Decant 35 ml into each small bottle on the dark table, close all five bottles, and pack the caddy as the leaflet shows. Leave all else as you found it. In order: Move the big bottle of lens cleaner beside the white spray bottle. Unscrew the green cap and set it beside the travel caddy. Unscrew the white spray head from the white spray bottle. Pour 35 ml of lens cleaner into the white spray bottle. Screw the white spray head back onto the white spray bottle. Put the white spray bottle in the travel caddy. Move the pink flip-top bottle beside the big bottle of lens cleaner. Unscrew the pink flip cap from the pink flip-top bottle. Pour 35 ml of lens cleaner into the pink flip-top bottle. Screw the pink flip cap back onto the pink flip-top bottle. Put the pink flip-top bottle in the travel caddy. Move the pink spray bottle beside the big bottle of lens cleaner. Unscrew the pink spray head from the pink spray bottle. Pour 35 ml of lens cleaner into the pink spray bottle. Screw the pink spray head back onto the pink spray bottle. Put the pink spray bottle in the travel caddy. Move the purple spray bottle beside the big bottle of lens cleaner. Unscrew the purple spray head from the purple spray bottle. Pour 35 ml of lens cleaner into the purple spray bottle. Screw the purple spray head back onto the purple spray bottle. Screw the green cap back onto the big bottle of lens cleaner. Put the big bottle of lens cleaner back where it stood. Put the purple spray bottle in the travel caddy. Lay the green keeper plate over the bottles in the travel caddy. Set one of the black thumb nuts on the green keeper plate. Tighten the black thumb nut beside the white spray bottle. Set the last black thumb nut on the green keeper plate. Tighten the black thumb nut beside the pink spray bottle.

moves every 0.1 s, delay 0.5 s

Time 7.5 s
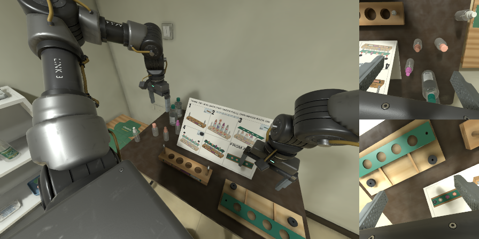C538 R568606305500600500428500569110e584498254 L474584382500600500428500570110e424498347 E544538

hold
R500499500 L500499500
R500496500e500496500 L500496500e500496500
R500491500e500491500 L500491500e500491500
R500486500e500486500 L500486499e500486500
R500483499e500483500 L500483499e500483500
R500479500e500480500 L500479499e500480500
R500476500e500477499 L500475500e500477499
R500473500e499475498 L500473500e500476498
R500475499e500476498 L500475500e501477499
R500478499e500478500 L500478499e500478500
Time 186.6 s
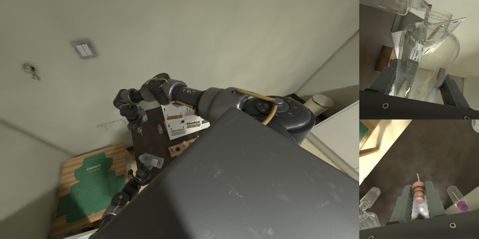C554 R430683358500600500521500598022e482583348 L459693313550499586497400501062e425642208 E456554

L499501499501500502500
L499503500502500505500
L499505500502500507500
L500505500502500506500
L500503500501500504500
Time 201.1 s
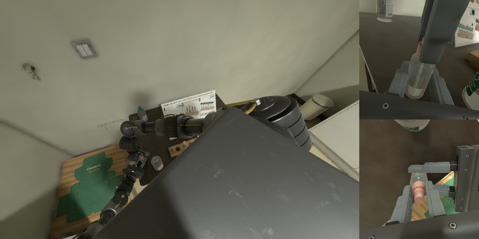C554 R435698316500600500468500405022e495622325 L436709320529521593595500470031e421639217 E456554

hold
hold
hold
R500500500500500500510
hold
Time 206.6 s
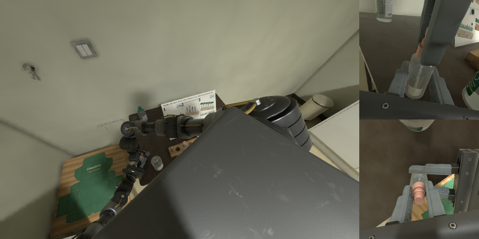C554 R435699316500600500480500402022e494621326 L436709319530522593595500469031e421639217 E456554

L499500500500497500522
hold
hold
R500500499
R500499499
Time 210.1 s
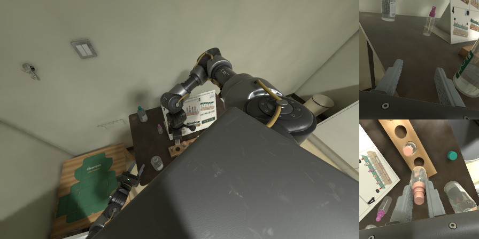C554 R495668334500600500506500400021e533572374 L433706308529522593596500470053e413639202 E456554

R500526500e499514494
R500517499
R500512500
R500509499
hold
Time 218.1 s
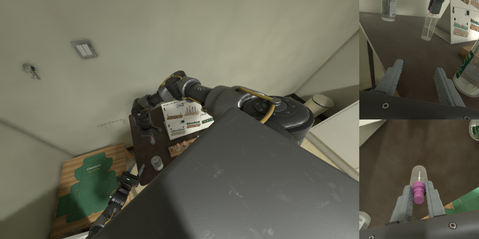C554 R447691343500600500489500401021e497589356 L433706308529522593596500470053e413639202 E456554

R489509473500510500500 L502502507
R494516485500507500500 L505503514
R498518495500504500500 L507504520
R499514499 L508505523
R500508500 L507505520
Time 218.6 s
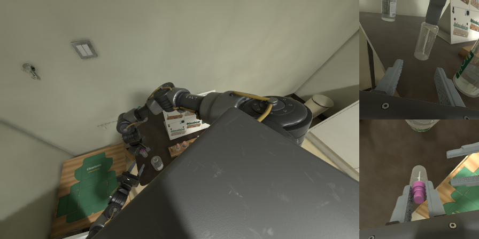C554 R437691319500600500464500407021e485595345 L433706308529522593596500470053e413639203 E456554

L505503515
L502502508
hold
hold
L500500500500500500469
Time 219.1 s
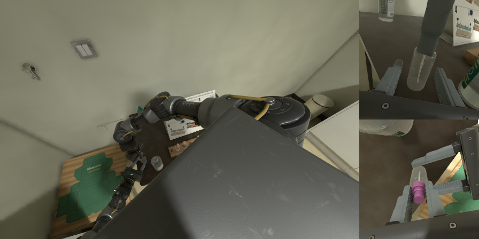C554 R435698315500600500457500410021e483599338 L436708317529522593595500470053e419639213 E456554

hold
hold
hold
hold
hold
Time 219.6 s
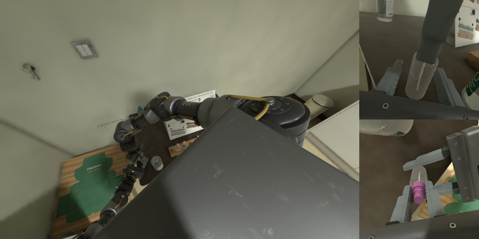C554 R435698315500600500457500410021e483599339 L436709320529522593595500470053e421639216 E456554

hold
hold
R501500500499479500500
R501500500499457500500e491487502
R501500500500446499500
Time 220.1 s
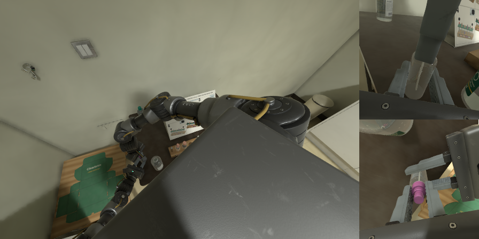C554 R435698315500600500457500410021e483599339 L437709320529522593595500470031e421639216 E456554

R501500500500444499500
R501500500500445499500
R501500500500445500500e487483498
R501500500500445500500
R501500501500445499500e492490497
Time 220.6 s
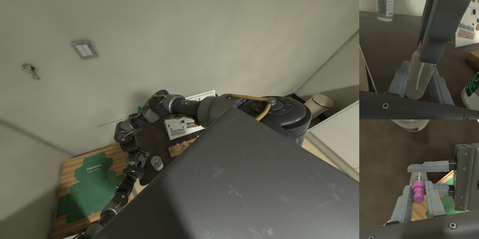C554 R435698315500600500503500400021e480595339 L437709320529522593596500471031e421639216 E456554

R500500501500446499500e497497498
R501500501500445500500e498498500
R501500501500446500500e497498499
R501500501500446500500e498501499
R500500500500445500500e499501499
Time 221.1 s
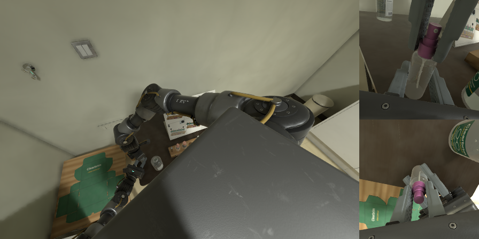C554 R435698315500600500585500447021e475588339 L437709320529522593595500470031e421639217 E456554

R500500501500445500500e499500499
R500500500500445500500e499501499
R500500501500446500500e500501500
R500500500500446500500e500501500
R500500500500446500500e499501499
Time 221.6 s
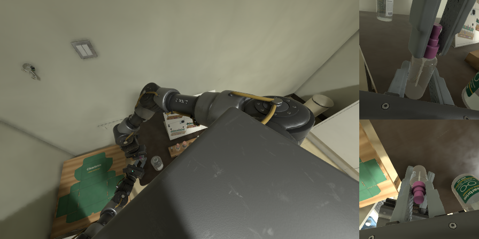C554 R435698315500600500595501531021e475587339 L437709320529522593595499470031e421639217 E456554

R500500500500445500500e499500499
R500500500500446500500e499499499
R500500500500446500500e499500499
R500500500500445500500e499500499
R500500500500445500500e501502500
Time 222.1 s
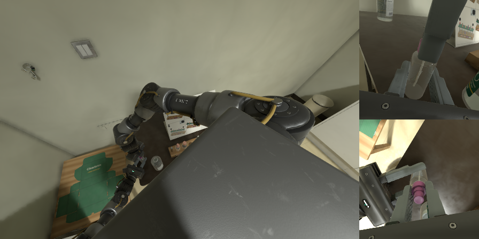C554 R435698315500600500528500596021e475587339 L436709320529522593596499470031e421639217 E456554

R500500500500445500500e500501500
R500500500500446500500e499500500
R500500500500450500510
R500500499500467500500
hold
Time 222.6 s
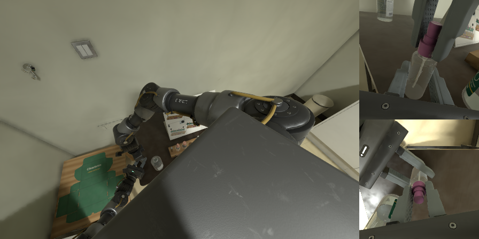C554 R435698315500600500429500570021e475587339 L436709320529522593596500470031e421639217 E456554

hold
R501500501500504500500
R500500500500522500500
R500500500500541500500
R500500500500552500500
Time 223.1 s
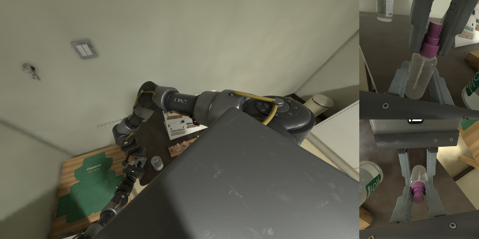C554 R435697315500600500400500510031e474585338 L437709320529522593595500470031e421639216 E456554

R500500501500555500500
R500500500500555500500
R500500500500555500500
R501500500500554500500
R500500500500555500500
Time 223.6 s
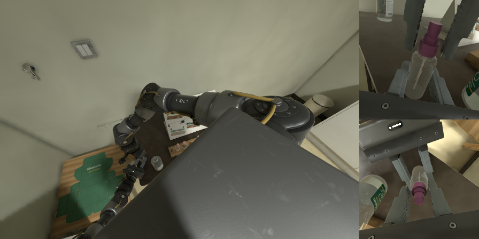C554 R435697315500600500412500547031e475588339 L437709320529522593595500470031e421639216 E456554

R500500500500555500500
R500500500500554499500
R500500500500554500500
R500500499501554500500
R501501500501554500500
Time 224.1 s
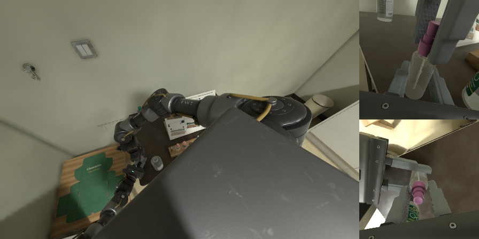C554 R435697315500600500490500600031e481596340 L436709320529522593595500470031e421639216 E456554

R500500500500554500500
R500500500500554500500
R500500500500551500500
R500501499500533500500
R500500500
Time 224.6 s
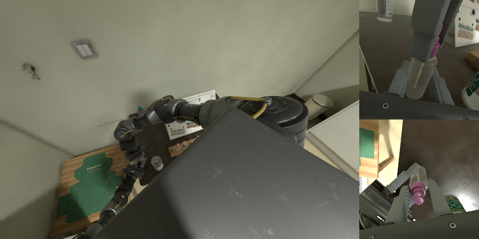C554 R435697315500600500578500563031e486603338 L436709320529522593595500470031e421639216 E456554

R500500500500502500500
R500500500500500500481
R500500500
hold
hold
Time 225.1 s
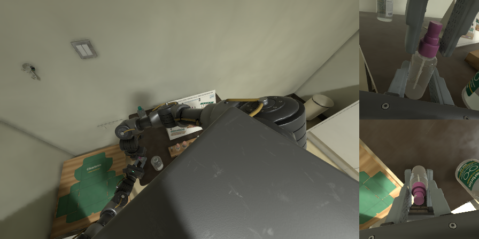C554 R435697315500600500600500490031e489610335 L436709320529522593595500470031e421639216 E456554

hold
hold
R500499500500478500500
R500499500500456500500
R500499500500446500500
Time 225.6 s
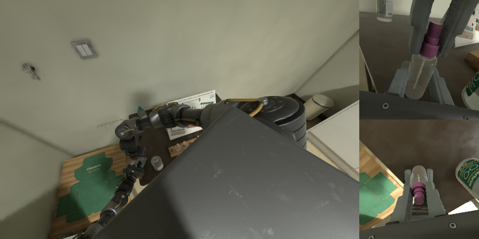C554 R435697315500600500599500490022e489610335 L437709320529522593595500470031e421639216 E456554

R500499500500446500500
R500498500500445500500
R500498500500445500500
R500498500500445500500
R500498500500446500500
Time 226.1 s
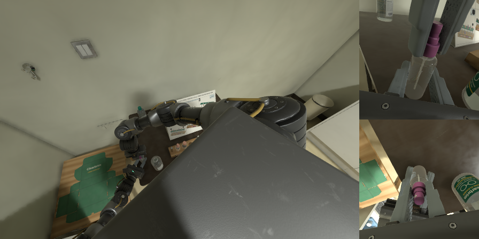C554 R435697315500600500592500538021e487606337 L437709320529522593596500470031e421639216 E456554

R500498500500445500500
R500498500500446500500
R500498500499445500500
R500498500499446500500
R500497500500446500500
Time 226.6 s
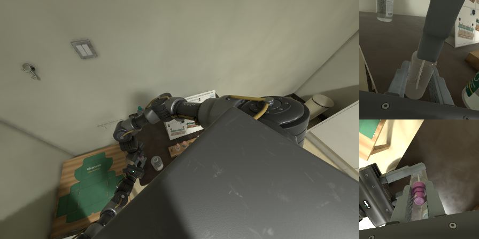C554 R435697315500600500519500598021e483599339 L437708320529522593595500470031e421639216 E456554

R500497499500445500500
R501497499500445499500
R501498500499449499500
R500498500499467500500
hold
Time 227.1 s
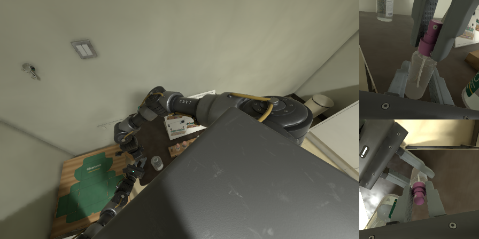C554 R435697315499600500430499571021e478591340 L436708320529522593595500470031e421639216 E456554

R501500500500498500500
hold
R500500500
hold
R500493500500507500500
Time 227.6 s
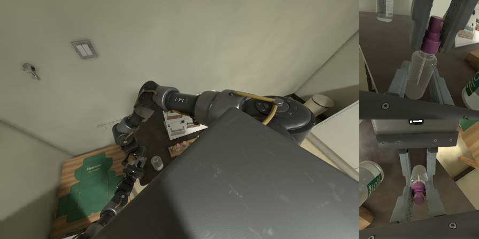C554 R435696315499600500400500510021e475585339 L437709320529522593595500470031e421639216 E456554

R500483500500519500500
R500469500500524500500
R501457500500522500500
R500451501500516500500
R500453502500511499500
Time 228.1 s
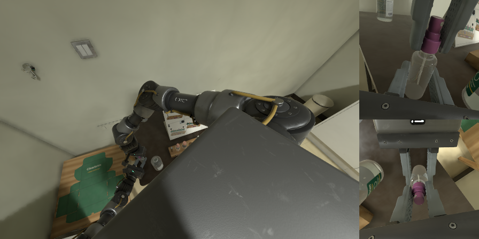C554 R435695315500600500401500513021e475585340 L437709320529522593595500470031e421639216 E456554

R499464508500513499500 L500500500500500500520
R497481518500519499500
R496497531500529499500
R495510543500537500500
R494517549500542500500
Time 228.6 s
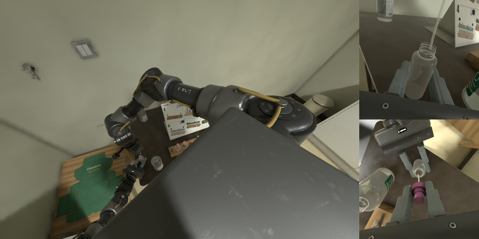C554 R435675316499600500411499545021e477574347 L436709320529522593595500470031e421639216 E456554

R494519552500545500500
R494518550501545501500 L499498495
R495518549501543501500 L496496486
R495515542501537500500 L493495475
R495511532501529500500 L492492468
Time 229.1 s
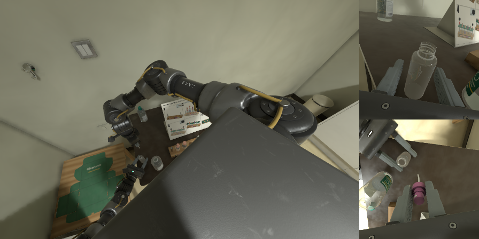C554 R433673332501600499447501585021e482574352 L436709320529522593595500470051e421639216 E456554

R496507519501518500500 L498491467501501500531
R498503508 L511490472
L525490479
L538489483500500500500
L543489485
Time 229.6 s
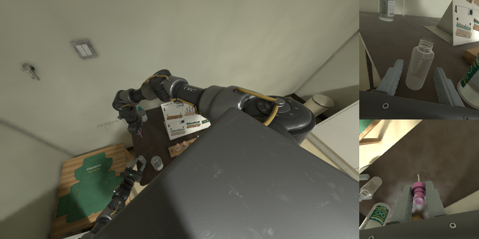C554 R431681354500600499510501599021e483581350 L434707313529522593596500470051e417639209 E456554

L542490486
L536491488
L528493491
L517495495
L508498498
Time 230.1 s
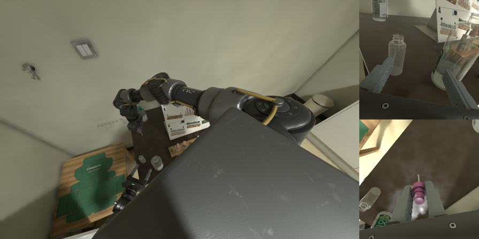C554 R430682358500600500521500598021e482583348 L445702300530522593595500470082e413640193 E456554

hold
hold
R500500500
L501501505
L505503514
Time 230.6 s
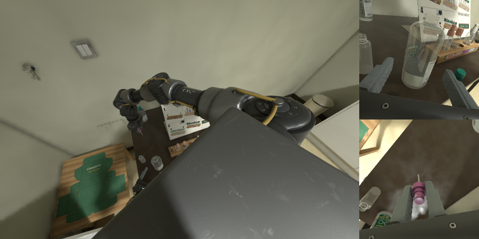C554 R430682358500600500521500598021e482583348 L459698296529522593595500470082e418641187 E456554

L508505524
L509507530
L509507530
L508506525
L505504516
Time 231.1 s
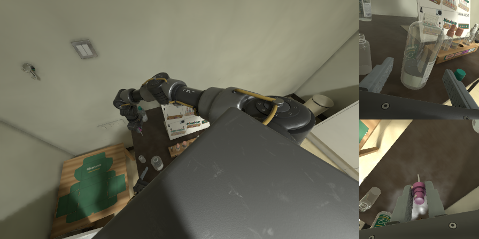C554 R430682358500600500521500598021e482583348 L460699297530521593595500470082e419642188 E456554

L502502507
hold
hold
L500499500500500500474
hold
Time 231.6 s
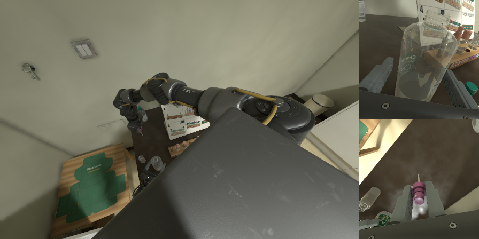C554 R430682357500600500521500598021e482583348 L465702311530521593595500470082e427643202 E456554

hold
hold
L500500499
hold
hold
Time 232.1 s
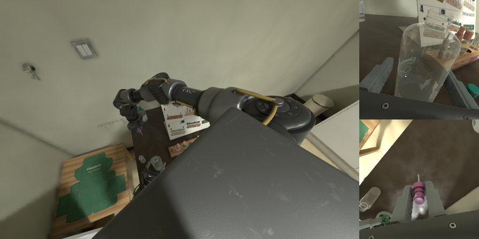C554 R430682358500600500521500598021e482583348 L465702312530521593595500470082e427643203 E456554

hold
L500492500498500493500
L500484500495500486500
L499481501494500481500
L498485500494500479500
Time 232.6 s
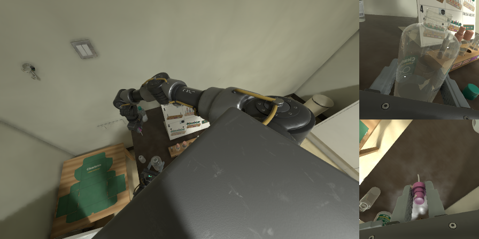C554 R430682358500600500521500598021e482583348 L465702312530521593595500470062e427643203 E456554

L497489500494500478500
L497491501493500478500
L497491502493500479500
L497491502493500478500
L497492501493500478500
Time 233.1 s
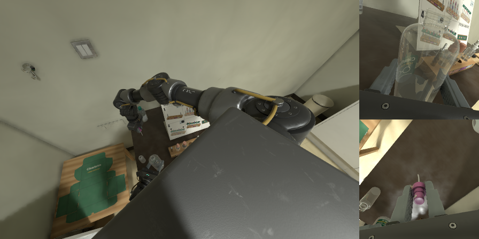C554 R430682358500600500521500598021e482583348 L464696312534521592593479471062e423643200 E456554

L497493500493500478500
L496494500494500479500
L496496501494500479500
L497499501494500479500
L497502501494500480500
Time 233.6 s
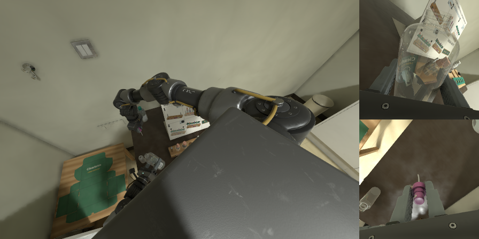C554 R430682358500600500521500598021e482583348 L463692312542518589577441476062e420642199 E456554

L497504501494500480500
L497506502494500481500
L497507501493500481500
L498506501494500482500
L498503501495500484500
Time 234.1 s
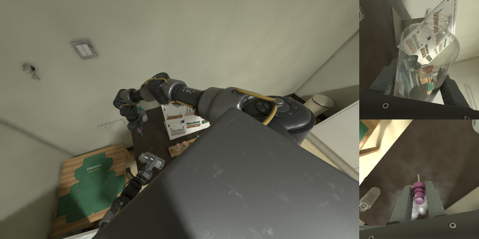C554 R430682358500600500521500598021e482583348 L461690312548510587546412485062e421642201 E456554

L498501501496500487500
L498498500496500490500
L498498500497500491500
L499498500
L500499500500500498500
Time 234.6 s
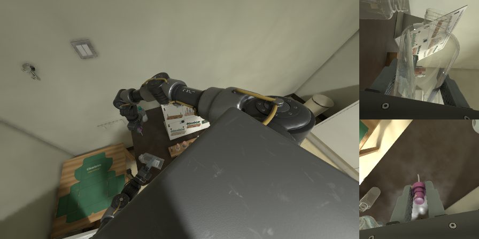C554 R430682358500600500521500598021e482583348 L459693313550503587514401495062e424642207 E456554

hold
hold
hold
hold
hold
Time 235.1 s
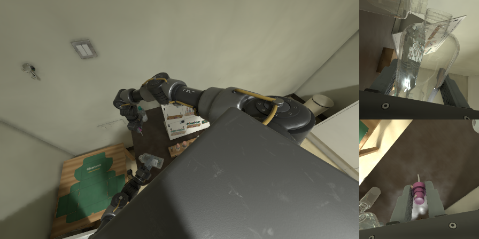C554 R430682358500600500521500598021e482583348 L459693313550500586502400499062e424642208 E456554

hold
hold
hold
hold
hold
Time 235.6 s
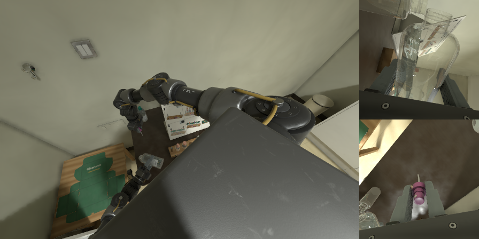C554 R430682358500600500521500598021e482583348 L459693313550500586502400499062e424642208 E456554

hold
L500499500500500499500
L501498500499500498500
L501498500499500498500
L500498500499500498500
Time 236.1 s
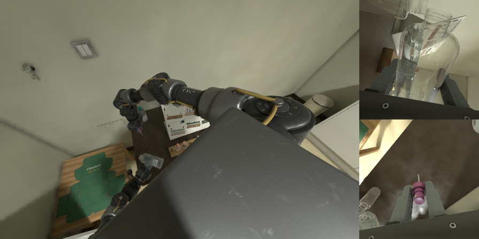C554 R430682358500600500521500598021e482583348 L459693313550500586502400499062e424642208 E456554

L499498499500500497500
L500497500500500497500
L500498500
hold
hold
